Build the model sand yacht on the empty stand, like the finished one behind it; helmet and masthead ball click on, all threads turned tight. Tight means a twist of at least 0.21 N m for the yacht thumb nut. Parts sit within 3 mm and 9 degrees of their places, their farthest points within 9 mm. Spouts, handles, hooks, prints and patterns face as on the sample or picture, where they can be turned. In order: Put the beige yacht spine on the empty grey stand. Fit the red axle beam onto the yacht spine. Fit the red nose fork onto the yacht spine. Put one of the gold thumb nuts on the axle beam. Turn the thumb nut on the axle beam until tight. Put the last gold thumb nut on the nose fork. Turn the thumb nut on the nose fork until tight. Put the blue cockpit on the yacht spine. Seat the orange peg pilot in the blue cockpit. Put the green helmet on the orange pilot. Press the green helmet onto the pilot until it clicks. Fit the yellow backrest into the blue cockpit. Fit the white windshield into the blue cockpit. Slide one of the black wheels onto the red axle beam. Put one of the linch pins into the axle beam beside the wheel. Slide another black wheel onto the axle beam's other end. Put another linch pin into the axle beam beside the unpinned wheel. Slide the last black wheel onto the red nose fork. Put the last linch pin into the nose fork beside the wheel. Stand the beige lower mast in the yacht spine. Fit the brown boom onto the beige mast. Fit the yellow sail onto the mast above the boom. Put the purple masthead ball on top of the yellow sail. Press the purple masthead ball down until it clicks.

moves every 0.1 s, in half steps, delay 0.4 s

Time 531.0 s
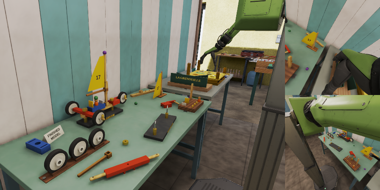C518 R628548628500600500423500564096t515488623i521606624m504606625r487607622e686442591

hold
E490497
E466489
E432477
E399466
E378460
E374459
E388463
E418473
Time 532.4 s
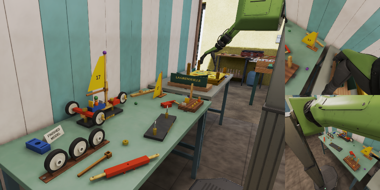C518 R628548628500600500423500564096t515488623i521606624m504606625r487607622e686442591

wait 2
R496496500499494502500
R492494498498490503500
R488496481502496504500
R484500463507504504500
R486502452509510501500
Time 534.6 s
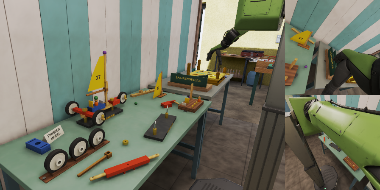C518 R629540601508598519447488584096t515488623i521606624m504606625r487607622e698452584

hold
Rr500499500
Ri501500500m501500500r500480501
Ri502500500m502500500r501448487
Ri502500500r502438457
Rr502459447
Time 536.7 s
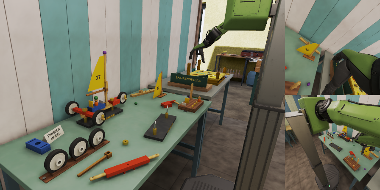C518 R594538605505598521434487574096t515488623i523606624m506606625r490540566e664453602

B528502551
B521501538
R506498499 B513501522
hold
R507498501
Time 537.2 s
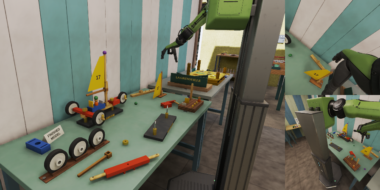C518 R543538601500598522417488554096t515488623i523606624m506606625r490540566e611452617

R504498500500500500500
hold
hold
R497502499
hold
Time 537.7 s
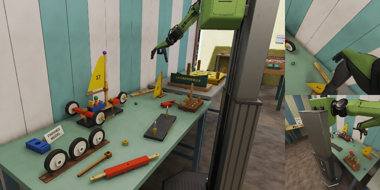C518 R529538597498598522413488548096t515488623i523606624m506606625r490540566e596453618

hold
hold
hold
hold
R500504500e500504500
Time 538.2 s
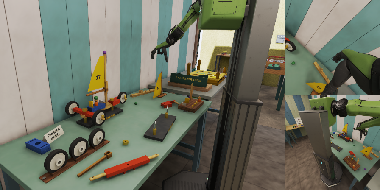C518 R529538597499598522413488548096t515488623i523606624m506606625r490540566e594452618

R500516500e500516500
R502532499e500534500
R499548498e512554498
R499556498e537580493
R499556498e541584491
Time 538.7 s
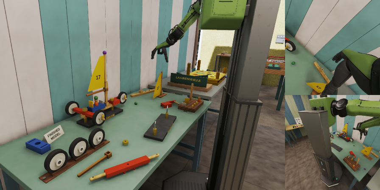C518 R529539597499598522413488548096t515488623i523606624m506606625r490540566e595452618

R499550498e514558497
R498546497e496542500
R496548497e502546499
R496544497e483530503
R499532498e452500509
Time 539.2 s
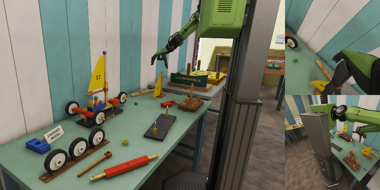C518 R529551597498598521413488548096t515488623i523606624m506606625r490540566e600468617

Re463490507
hold
hold
hold
hold
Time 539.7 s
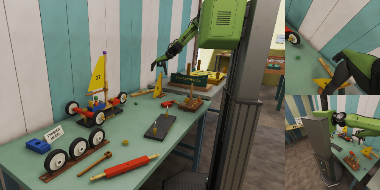C518 R529562597498598522413488548096t515488623i523606624m506606625r490540566e596476618

R491492512504502503500t500503501i500494501m500497500
R481482527510506506500t500511501i500485501m500488500
R475476549516510507500t500512501i501486501
R470474570519514510500t500512500i501489500m500488500e519518496
R468476589521516509500t500511500i500489500m500488500e521522497
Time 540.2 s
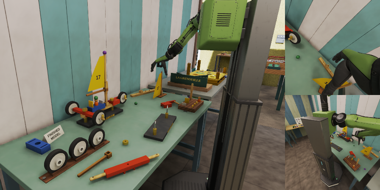C518 R529562597499598522413488548096t515488623i523606624m506606625r490540566e595476618

R470478597521518509500t500513500i500491500m500488500e542554490
R474482604520522507500t500507500i500496500m500495500e549580481
R478488604516524505500t500504500i500498500m500495500
R483496608513524502500t500502500i500498500m500498500
R485508607509526500500t500512499i499493499m500493499r500500498
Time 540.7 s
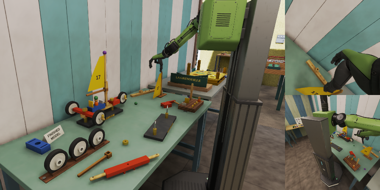C518 R523557609495594534419477553073t515502624i524588626m506592625r490540566e597478618

R488528601502526495500t500503500i500498500m500498500r500500499
R489546587496522493500t500499500i500502500m501500500
R486564565490516490500r500500501
R481578543485512490500i500502500m500501500
R470590517481506490500
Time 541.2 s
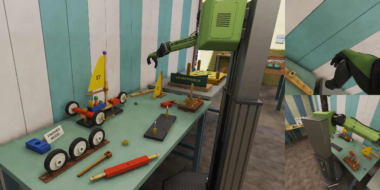C518 R518556640502588548433466566051t515514624i524579625m506581625r490540566e605501611

R462596498480498488500
R457596481481492490500
R456592470480490493500
R461584467484490495500
R470572471487490498500
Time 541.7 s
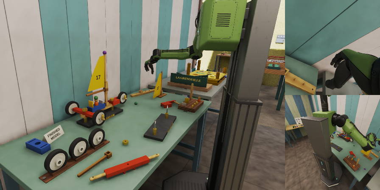C518 R513575654517592537441479578052t515513624i524581625m506580625r490540566e592526599

R483556478493492499500
R492540486496494500500
R498522492498496501500
hold
hold
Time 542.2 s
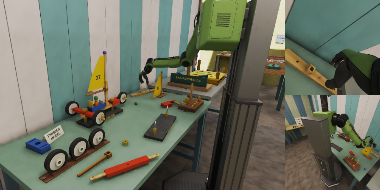C518 R504596648521595524435495576052t515513624i524581625m506580625r490540566e575537587

hold
R501510502
R500522504498500501500
R499534503496500500500
R500540500496498500500
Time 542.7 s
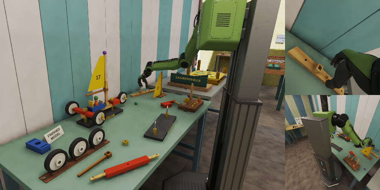C518 R502604645520596522432497573052t515513624i524581625m506580625r490540566e574538585

R500540500
R501536502497498502500
R500526500
R502518499
R500508500
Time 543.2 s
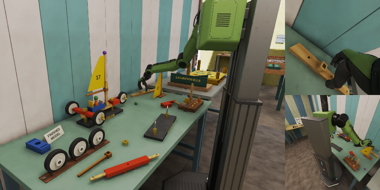C518 R502611646519596519431499573052t515513624i524581625m506580625r490540566e570538584

R500502500500500500500
hold
hold
Rt500505500i500495500m500495500
R500502500
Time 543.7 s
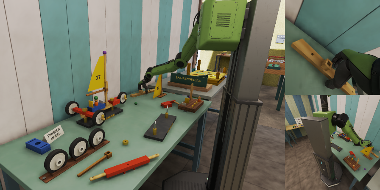C518 R502617646518597518431500572052t515513624i523580625m506580625r490540566e566538583

Rt500505500m500495500
Rt500504500i500495500m500495500
Rt500504500i500495500
Rt500499500i500499500m501500500
Rt500508499i500496499m500496499r500500499
Rt501517496i500491498m500492497r500500497
Rt502525493i499487497m499488496
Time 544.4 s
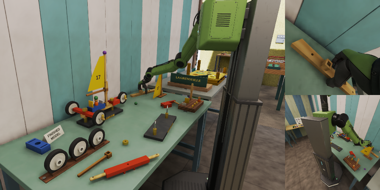C518 R502617646518597518431499572042t515519624i523576625m506574625r490540566e566538583

Rt500496501i501500501m500502501r500500501
Rt500504500i500499500m500497500r500500501
Rt501515496i500494499m500493498r500500499
Rt502527490i499489497m500487495r500500497
Rt502527490i499487497m499487495
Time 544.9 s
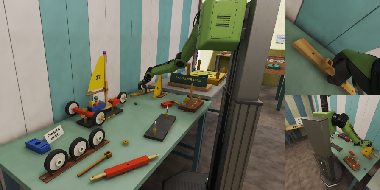C518 R502617646518597518431500572028t516527623i523570624m506570624r490540564e566538583

Rt502527490i499486497m499485495r500500497
hold
Rr500501497
Rt502527490r500501497
hold
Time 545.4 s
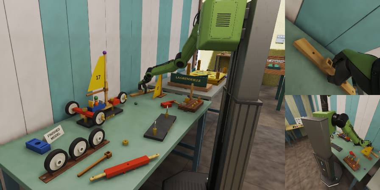C518 R502617646518597518431500572027t516528623i523570625m506570624r490540563e566538583

R500498500r500501498
R500492500
R497482499503502501500
R493470499r500501499
R486458492500506504500
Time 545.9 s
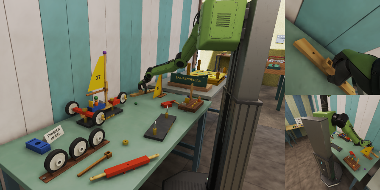C518 R502617646518597518431499572026t516528624i524569625m506569625r490541558e566538583

R477446479498510505500
R466436464497512511500
R459428447494514515500
R460428433491516517500
R464428424488518520500
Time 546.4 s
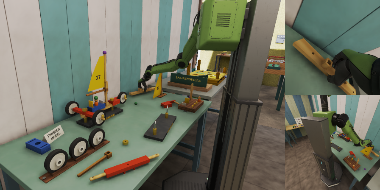C518 R501611645517597518433498574026t516528624i524569625m506569625r490543556e569538583

R471432420488518520500
R476434417487518521500
R483434413486518520500
R491436411484518521500
R500436410484520521500
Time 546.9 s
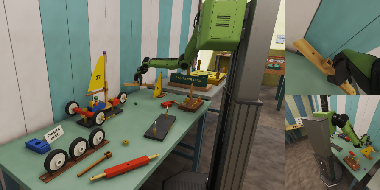C518 R491593631506599511444494583026t516528624i524569625m506569625r490543556e573540582

R509438410481520520500
R516440411481520520500
R525444410480522521500
R535448411477524520500
R543452414476524518500
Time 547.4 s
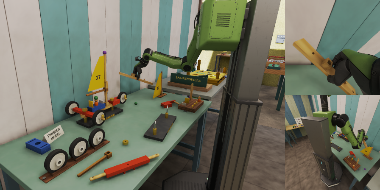C518 R488575608487599498460496591026t515528624i524569625m506569625r490543556e577544578

R549460420477524515500
R556470425475526512500
R559486434476526507500
R557500447479524503500
R549514461483518498500
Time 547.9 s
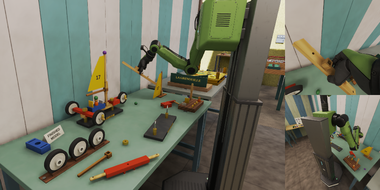C518 R495560585468593485479508597026t515528624i524569625m506569625r490543556e582548572

R536520475488514495500
R521518488493508495500
R509510495
hold
Ri498486496
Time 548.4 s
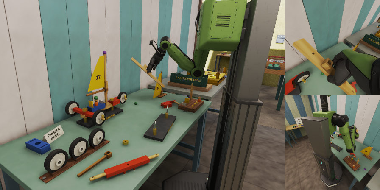C518 R508557570458587476498525597026t515528624i524569625m506569625r490543556e591551564

hold
hold
hold
R503500501
hold
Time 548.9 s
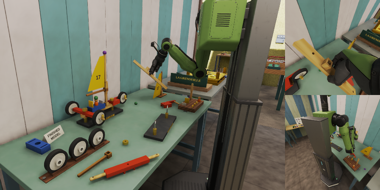C518 R512560568459587474504530595026t515528624i524569625m506569625r490543556e593552563

R500498500
hold
hold
R500496500
R502484499e500484500
R502468499e500466500
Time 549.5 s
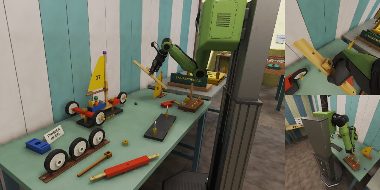C518 R513560568459587475504529596026t515528624i523569625m506569625r490543556e593552563

R500454500e498456501
R500444500e490456503
R500446500e492456502
R500454500e498456501
R500458500e502456499
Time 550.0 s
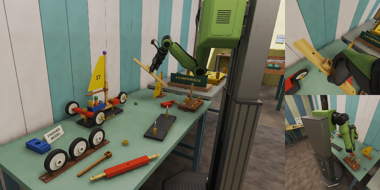C518 R513555568459588475504529596026t515528624i523569625m506569625r490543556e593548563

R502456499e500456500
R502462499e504456500
R500474500e511462499
hold
hold
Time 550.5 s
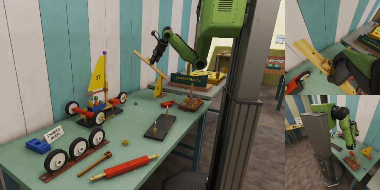C518 R512542568459588475504529596026t515528624i523569625m506569625r490543556e592537563

hold
hold
hold
B500500499
B500500494
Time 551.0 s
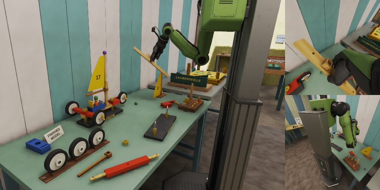C518 R513538568459588475504529595026t515528624i523569625m506569625r490543556e593529563

B500500487
B500500478
R503500501 B500500470
B500500462
B500500456
R500498500500502500500 B501500449
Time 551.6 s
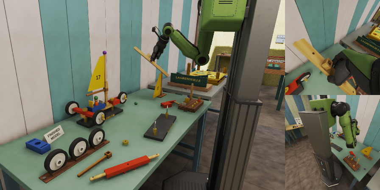C518 R514538569458588475505529595026t515528624i523569625m506569625r490543556e594529563

B501500443
B501500436
B500500431
B500500427
R503498500 B501500423
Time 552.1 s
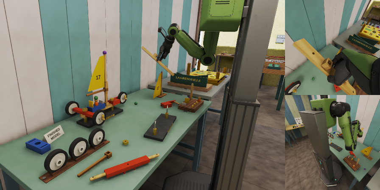C518 R527538581455588482519529594026t515528624i523569625m506569625r490543556e605529563

B501500420
B501500418
B501500416
B501500414
R501500498 B501500413
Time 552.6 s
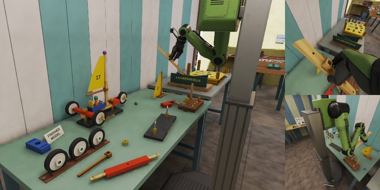C518 R553538596452588494543529585026t515528624i523569625m506569625r490543556e624529559

B501500415
B501500416
B500500418
B500501421
B501501424
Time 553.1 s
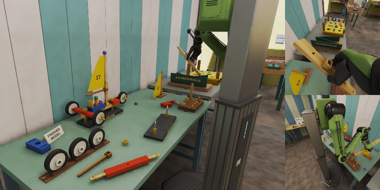C518 R588538605453588509567529568026t515528624i523569625m506569625r490543556e644529547

B501501429
R498498500 B501501434
B501501440
B501501446
B501501452
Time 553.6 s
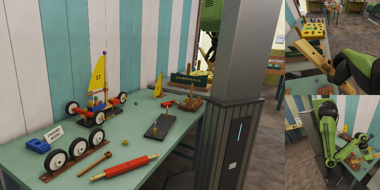C518 R622538602457588522584529546026t515528624i523569625m506569625r490543556e659529531

B501501458
B501501466
R498500502 B500501474
B500501482
R498498501 B500501491
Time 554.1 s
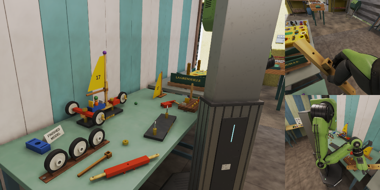C518 R646538594463588531592530526026t515528624i523569625m506569625r490543556e667529517

B499501497
B491501500
B480501502
R500498494 B468500507
B457500513
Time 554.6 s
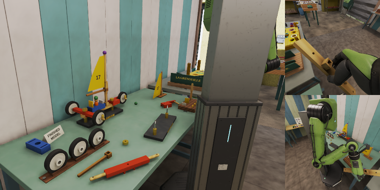C518 R655538590466587534594530518026t515528624i523569625m506569625r490543556e669529511

B448499512
Rt502526491i498485496m500485494 B441499512
B436498512
B434498510
B433498508
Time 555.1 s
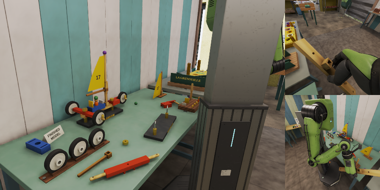C518 R658538577466588535594530516026t515528624i523569625m506569625r490543556e670529497

B434498506
B437497506
B442497504
B451498501
B460498498
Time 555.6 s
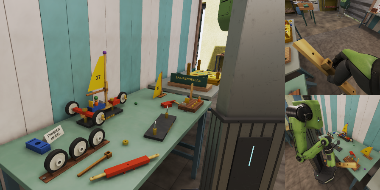C518 R658538544466587534594530518026t515527624i523569625m506569625r490543556e672529464

B470498498
B481498498
hold
B499498504
B501498515
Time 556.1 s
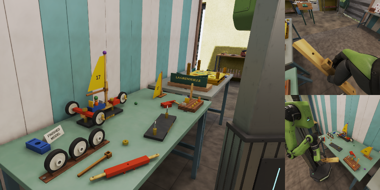C518 R659537515465587534594530519026t515527624i523569625m506569625r490543556e674529437

B501498529
R498498499500498500500 B500498541
B500498551
B500498559
R498500502 B500498565
